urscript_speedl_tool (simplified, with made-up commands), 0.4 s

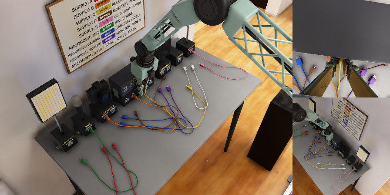R -75 1113 1072, -12 99 11, 69 0 72, 11. Base. Camera 1168, -3 74 67, 100 4 0

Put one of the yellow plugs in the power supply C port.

speedl(in_tool([-0.014, 0.001, -0.001, 0.00, 0.00, 0.00]), a=5)
rq_move(255)
set_base([0.000, 0.000, 0.000])
